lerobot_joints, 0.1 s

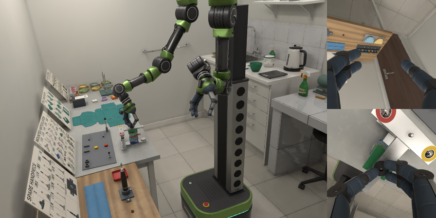R joints -12 31 49 36 -98 63, 581 -50 945, 0 0 -100, 61 -79 0, 10, tips 0 -14 143, 12 13 146, -12 13 145. L joints 36 -4 134 -45 -78 -108, 387 562 1228, 41 46 -79, -38 87 31, 67, tips 0 42 145, 12 -42 147, -12 -41 147. Torso joints 827. Base. Camera 859 1481 1705, -29 -87 -40, -94 34 -8
{"right_j1.pos": -11.8, "right_j2.pos": 30.7, "right_j3.pos": 49.1, "right_j4.pos": 36.0, "right_j5.pos": -97.9, "right_j6.pos": 63.4, "right_grip.pos": 8, "right_thumb_x.pos": 0.0, "right_thumb_y.pos": -13.7, "right_thumb_z.pos": 142.9, "right_index_x.pos": 11.5, "right_index_y.pos": 12.7, "right_index_z.pos": 145.5, "right_middle_x.pos": -11.5, "right_middle_y.pos": 13.3, "right_middle_z.pos": 145.4, "left_j1.pos": 36.4, "left_j2.pos": -4.1, "left_j3.pos": 134.0, "left_j4.pos": -44.7, "left_j5.pos": -78.4, "left_j6.pos": -108.2, "left_grip.pos": 53, "left_thumb_x.pos": 0.0, "left_thumb_y.pos": 42.3, "left_thumb_z.pos": 145.3, "left_index_x.pos": 11.5, "left_index_y.pos": -41.8, "left_index_z.pos": 146.8, "left_middle_x.pos": -11.5, "left_middle_y.pos": -41.4, "left_middle_z.pos": 146.7, "t1.pos": 827.0, "forward.pos": 0.0, "left.pos": 0.0, "turn_left.pos": 0.0}

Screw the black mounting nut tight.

{"right_j1.pos": -12.3, "right_j2.pos": 32.7, "right_j3.pos": 45.6, "right_j4.pos": 33.6, "right_j5.pos": -100.4, "right_j6.pos": 57.1, "right_grip.pos": 0, "right_thumb_x.pos": 0.0, "right_thumb_y.pos": -3.9, "right_thumb_z.pos": 139.0, "right_index_x.pos": 11.5, "right_index_y.pos": 3.5, "right_index_z.pos": 141.8, "right_middle_x.pos": -11.5, "right_middle_y.pos": 4.9, "right_middle_z.pos": 142.3, "left_j1.pos": 36.4, "left_j2.pos": -4.0, "left_j3.pos": 133.9, "left_j4.pos": -44.7, "left_j5.pos": -78.4, "left_j6.pos": -108.2, "left_grip.pos": 53, "left_thumb_x.pos": 0.0, "left_thumb_y.pos": 42.2, "left_thumb_z.pos": 145.3, "left_index_x.pos": 11.5, "left_index_y.pos": -42.0, "left_index_z.pos": 146.7, "left_middle_x.pos": -11.5, "left_middle_y.pos": -41.7, "left_middle_z.pos": 146.8, "t1.pos": 826.7, "forward.pos": -0.1, "left.pos": 0.0, "turn_left.pos": 0.0}
